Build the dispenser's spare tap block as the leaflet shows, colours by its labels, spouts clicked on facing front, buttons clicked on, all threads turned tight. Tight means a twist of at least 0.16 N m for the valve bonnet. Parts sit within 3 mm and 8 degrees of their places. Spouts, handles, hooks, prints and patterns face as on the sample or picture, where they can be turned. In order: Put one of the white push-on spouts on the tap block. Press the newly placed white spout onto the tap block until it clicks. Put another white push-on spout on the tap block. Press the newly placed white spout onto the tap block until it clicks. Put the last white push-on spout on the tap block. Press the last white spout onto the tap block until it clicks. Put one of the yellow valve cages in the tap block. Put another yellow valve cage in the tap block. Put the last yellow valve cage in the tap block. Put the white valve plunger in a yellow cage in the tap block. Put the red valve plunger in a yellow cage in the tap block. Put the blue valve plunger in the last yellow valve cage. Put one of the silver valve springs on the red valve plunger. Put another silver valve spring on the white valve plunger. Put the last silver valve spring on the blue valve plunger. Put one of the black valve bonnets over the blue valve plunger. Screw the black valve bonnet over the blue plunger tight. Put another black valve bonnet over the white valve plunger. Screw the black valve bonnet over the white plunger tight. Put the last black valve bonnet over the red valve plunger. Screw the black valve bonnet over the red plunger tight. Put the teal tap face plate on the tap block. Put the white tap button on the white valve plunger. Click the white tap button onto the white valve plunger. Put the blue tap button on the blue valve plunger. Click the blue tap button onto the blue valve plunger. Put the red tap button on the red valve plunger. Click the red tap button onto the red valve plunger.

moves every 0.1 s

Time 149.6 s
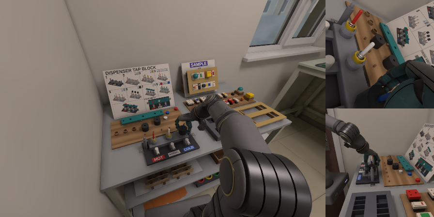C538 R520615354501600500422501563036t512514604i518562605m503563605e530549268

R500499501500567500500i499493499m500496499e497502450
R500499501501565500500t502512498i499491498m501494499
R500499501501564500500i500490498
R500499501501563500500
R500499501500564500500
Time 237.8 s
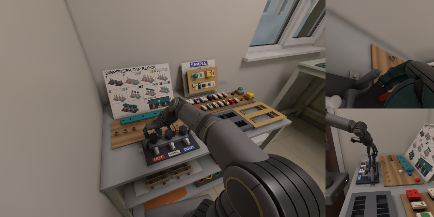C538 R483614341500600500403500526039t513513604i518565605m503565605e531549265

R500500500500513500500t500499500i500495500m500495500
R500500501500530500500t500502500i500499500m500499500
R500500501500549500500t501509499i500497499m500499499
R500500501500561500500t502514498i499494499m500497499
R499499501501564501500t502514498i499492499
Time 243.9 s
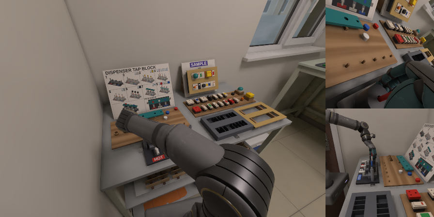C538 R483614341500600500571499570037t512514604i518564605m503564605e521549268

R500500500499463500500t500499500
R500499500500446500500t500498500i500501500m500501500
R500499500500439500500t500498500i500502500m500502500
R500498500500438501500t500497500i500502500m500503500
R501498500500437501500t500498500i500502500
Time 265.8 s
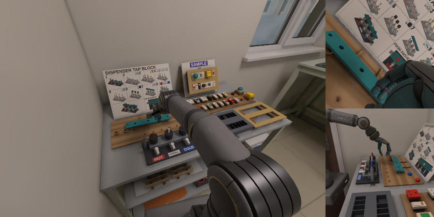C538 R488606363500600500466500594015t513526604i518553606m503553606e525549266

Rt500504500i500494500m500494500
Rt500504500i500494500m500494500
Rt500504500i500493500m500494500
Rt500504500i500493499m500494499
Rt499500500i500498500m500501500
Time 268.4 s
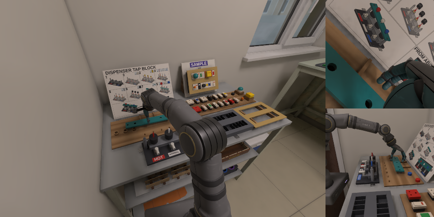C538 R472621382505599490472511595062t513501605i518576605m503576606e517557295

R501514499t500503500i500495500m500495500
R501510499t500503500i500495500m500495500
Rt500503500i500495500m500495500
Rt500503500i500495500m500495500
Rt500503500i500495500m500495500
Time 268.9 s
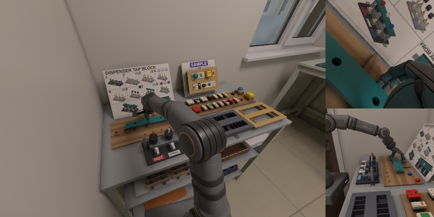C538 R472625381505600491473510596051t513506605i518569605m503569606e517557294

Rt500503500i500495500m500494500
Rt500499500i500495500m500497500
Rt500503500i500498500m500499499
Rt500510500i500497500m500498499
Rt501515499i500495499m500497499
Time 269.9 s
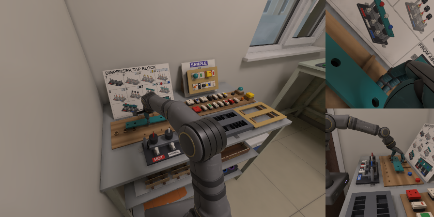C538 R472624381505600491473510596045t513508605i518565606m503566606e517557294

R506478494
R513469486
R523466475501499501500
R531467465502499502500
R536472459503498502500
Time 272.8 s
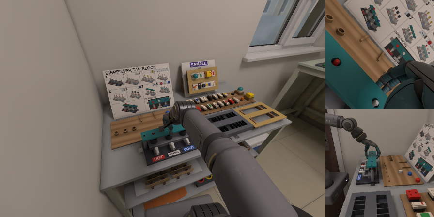C538 R501607348503600501466500594045t513508605i518565605m503565606e528550249

hold
R500502501
R500504501
R500507500
R501507500
R501507500t499518498m501493498
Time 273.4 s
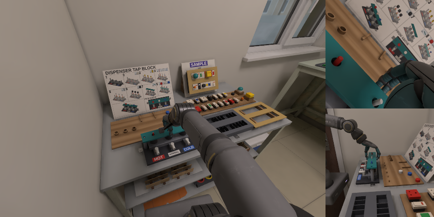C538 R501610348503600501466500594045t513508605i518565605m503565606e528550249

R501506501
R500505501
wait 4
Rt500513499i500492499m500495499
Rt500504500i500497500m500498500
R501500500t500499500i500501500m500501500
Rt500499500i500501500m500501500
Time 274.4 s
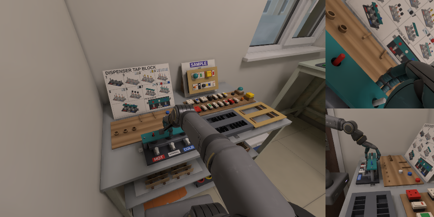C538 R501611348503600501466500594048t513506605i518566606m503566606e528550249

Rt500499500i500502500m500502500
Rt500498500i500502500m500502500
Rt500494500i500507500m500507500
Rt500494500i500509500m500509500
Rt500497500
Rt500501500
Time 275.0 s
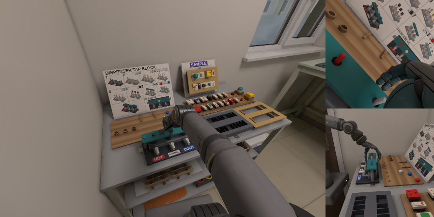C538 R501611348503600501466500594063t513500605i518575606m503576606e528550249

hold
R501499500
R501498499
R501491499
R501483499
R500476500
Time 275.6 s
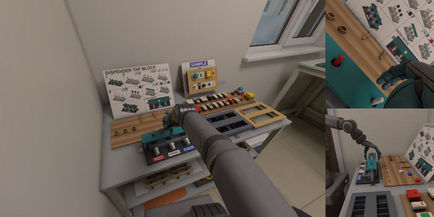C538 R501609348503600501466500594062t513502605i518576606m503577606e528550248

R500475501
R500482501
hold
hold
hold
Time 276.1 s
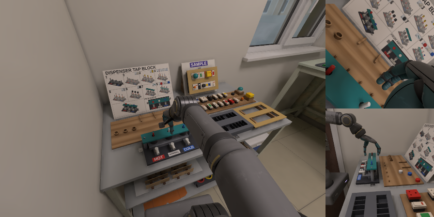C538 R501602347503600501466500594062t513502605i518576606m503577606e528551247

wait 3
R501500502
hold
hold
R500500501
hold
hold
R500494501t500504500i500495500m500495500
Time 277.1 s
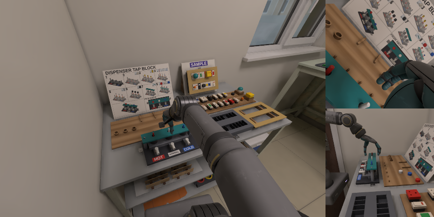C538 R501602348503600501466500594062t513502605i518576606m503576606e528551248

R500488504t500510500i500490500m500489500
R499489518t500511500i500490500
R499497533t500502500i500499500m500499499
R498511547t500508499i500495499m500497499
R497522553500500501500t500502500i500498500
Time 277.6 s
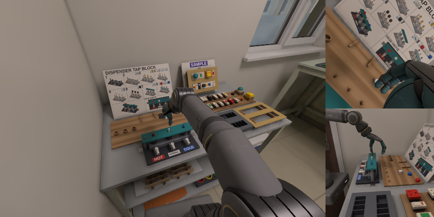C538 R500601358503600500466501594041t513513605i518566605m503567605e527549256

R496529554t500503500i500496500m500497500
R496531555500500502500t501509498i500493499m500495499
R497531555t500500499i500501500m500500501
R497531554t500498500i500503500m500501500
R497529550
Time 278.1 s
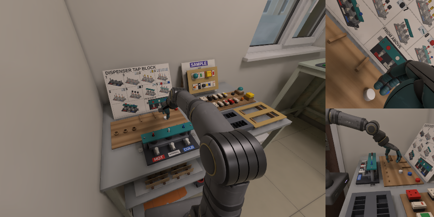C538 R499614381501600499466501594037t513515604i518565605m503565605e525551280

R497527543501500501500i500501500m500501500
R498524530
R499520518
R500513508
hold
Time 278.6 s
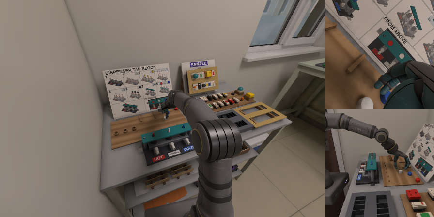C538 R498622391500600500466500594039t513514604i518565605m503565605e524555293

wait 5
R500499499
hold
hold
hold
R501500500
hold
hold
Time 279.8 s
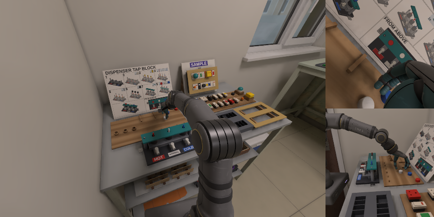C538 R498622391500600500466500594039t513514604i518565605m503565605e524555292

R501504500t500505500i500495500m500495500
R501509500
R501514500t500505500i500495500m500495500
R501514500t500504500i500495500m500495500
R501510500t500504500i500496500m500495500
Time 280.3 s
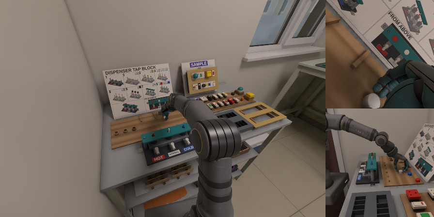C538 R498627390500600500466500594026t513520604i518558605m503558605e524556293

Ri500495500m500495500
Rt500504500i500495500m500495500
Rt500504500i500495500m500495500
Rt500499500i500497500m500497500
Rt500504499m500499499
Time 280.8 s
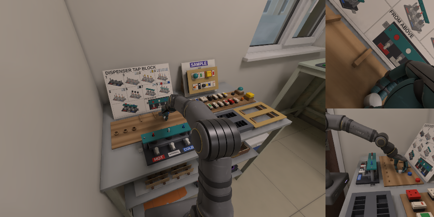C538 R498627390500600500466500594020t513521605i518553606m503553606e524556294

Rt500506499i500498499
Rt500508498i500497499m500498499
hold
Rt500506499
R500496499
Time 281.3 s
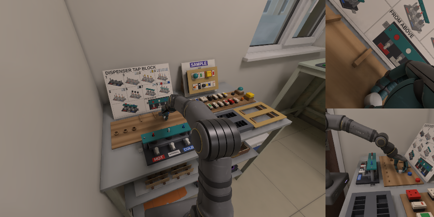C538 R498627390500600500466500594018t513523604i518553605m503554605e524556294

R500490497
R501482488
R502475474
R503471460
R504468452
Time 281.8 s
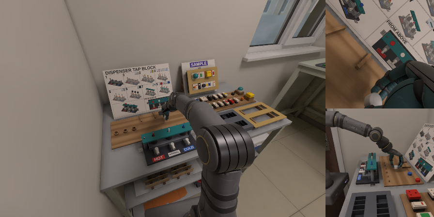C538 R499619381500600501466499594018t513523605i518553605m503554605e525552285

R504467449499500500500
R504467448
R504467447
R504467447
R504469450
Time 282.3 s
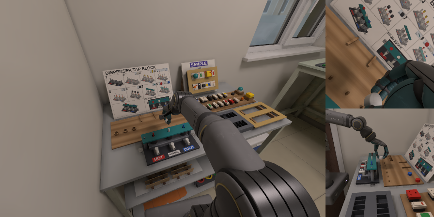C538 R500605360500600501466499594018t513523605i518553605m503554605e526549262

R504473455
R503484465
R502498477
R501507488
R501508496
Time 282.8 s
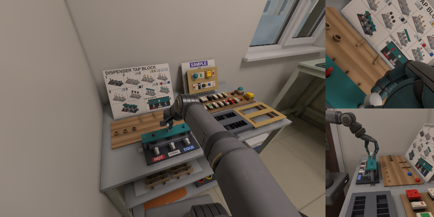C538 R501601348500600500466500594018t513523605i518553605m503554605e528550247

hold
hold
hold
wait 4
R500500502t501505499i499496499
hold
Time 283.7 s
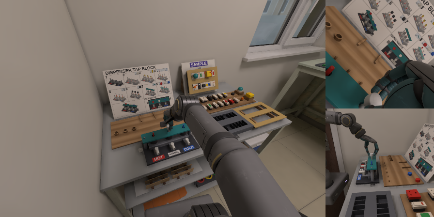C538 R501602348500600500466500594018t513522605i518553605m503554605e528551247

hold
hold
hold
R501501500
R501503500
R501506500
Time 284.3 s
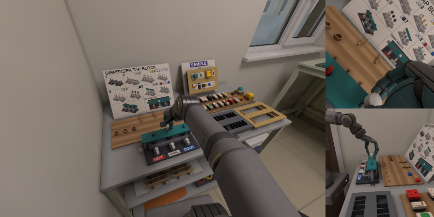C538 R501602348500600500466500594018t513522605i518553605m503554605e528551248

R500507501
R500507501
hold
hold
hold
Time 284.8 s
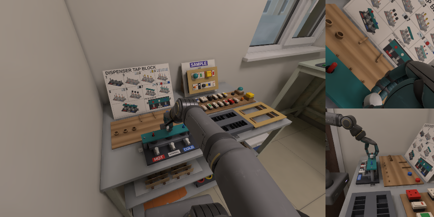C538 R501605348500600500466500594018t513522605i518553605m503554605e528550248

hold
R501500501500499501500t500503500i500498500m500499500
R501500501500497501500t499500500i500499500m500499500
R501499501t500499500i500501500m500501500
R500497500t500499500i500502500m500502500
R501491500t500498500i500503500m500503500
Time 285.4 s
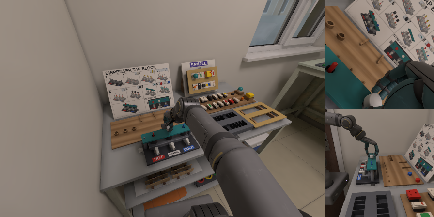C538 R501604348499600500464500593022t513521605i518555606m503555606e528550248

R500485501t500497500i500503500m500503500
R500485505t500496500i500506500m500506500
R499488510
R497496516
R496501520
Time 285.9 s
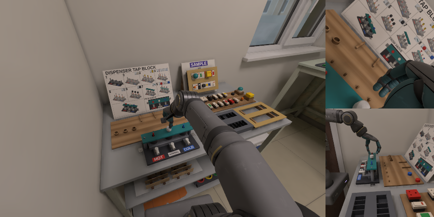C538 R500600351500600500464500593032t513517605i518561606m503561606e528550250

R497503516
R499502510
hold
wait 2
R500503500
R500505500
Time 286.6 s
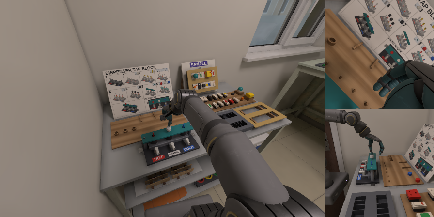C538 R500600354499600500464500593032t513517605i518561606m503562606e527549254

R500508500
R500509500
R500510500
R500512500
Rt499500500
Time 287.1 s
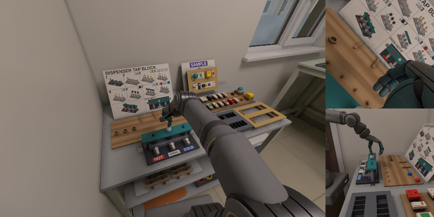C538 R499602354499600500464500593031t513518604i518561606m503562606e527549254

Rt499499500
Rt499498500
hold
Rt500497501
Rt500496501
R501505502t500492501i500504499m500504499
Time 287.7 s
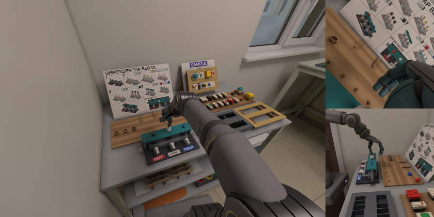C538 R499602354500600500464500593030t513519603i518561606m503562606e527549255

R501498502t500491502
R501494513t500491502i500503500m500503500
R501495529
R502502547t500497500
R503514557t500502499
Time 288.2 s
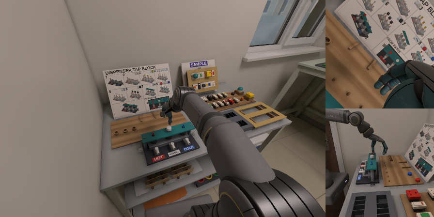C538 R500601361500600499464500593043t513509605i518565605m503565605e527549261

R503522561501501500500t500504499
R503527562
R502528563501502500500
R503529563
R502528560
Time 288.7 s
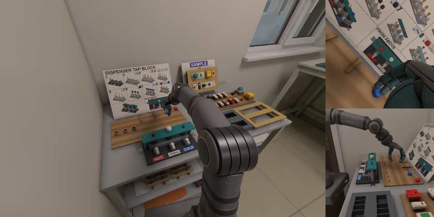C538 R501611386500600499465501594040t513513604i518565605m503565605e525553287

R503526556501501500500
R502524545
R502522530501501500500
R501517516
hold
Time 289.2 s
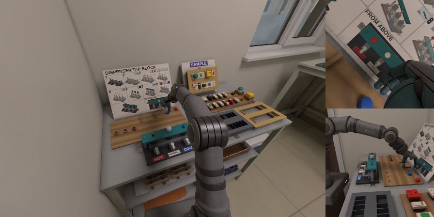C538 R502621403500600500466500594040t513513604i518565605m503565605e523562303

R500504502
hold
hold
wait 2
R501499499
hold
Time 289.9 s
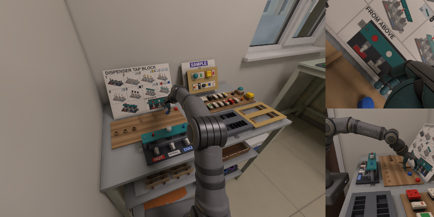C538 R501622404500600500466500594040t513513604i518565605m503565605e523562303

hold
hold
R500500500
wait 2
R500505500t500505500i500495500m500495500
R501510500
R501514500i500494500m500495500
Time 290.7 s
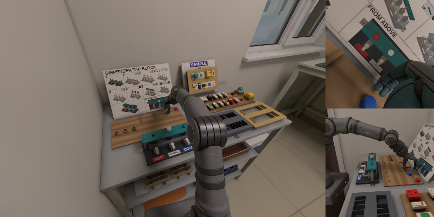C538 R501624403500600500466500594031t513517604i518561605m503561605e523562303

R501513500t500504500i500494500m500495500
R500509500t500504500i500494500m500495500
R500505500t500504500i500494500m500495500
Rt500504500i500494500m500494500
Rt500504500i500494500m500494500
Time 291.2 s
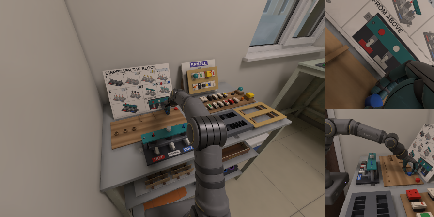C538 R501627403500600500466500594019t513521605i518552606m503554606e524563304

Rt500499500m500497500
Rt500504499i500497499m500499499
Rt500506499
Rt500508499i500497499m500498499
hold
hold
